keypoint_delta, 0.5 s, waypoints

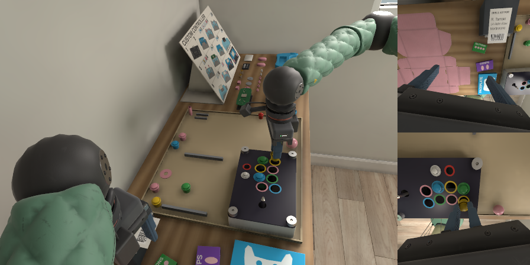R 153 549 536, 0 100 0, 4 0 100, 18. L -158 404 177, 0 100 0, 53 0 85, 110. Base. Camera 1447, -7 65 76, 99 11 0

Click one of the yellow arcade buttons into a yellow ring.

R500505499501500519500500482 L500500500499501499499501499 B500500500
